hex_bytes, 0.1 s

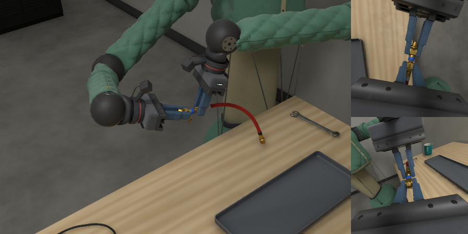R -12 674 915, 90 32 30, 32 -1 -95, 15. L 30 674 929, -31 94 -12, -31 2 95, 15. Camera 1663, -3 60 80, 100 5 0

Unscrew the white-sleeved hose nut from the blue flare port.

800800800800800800FFC7FC7FF80367480576AFF8
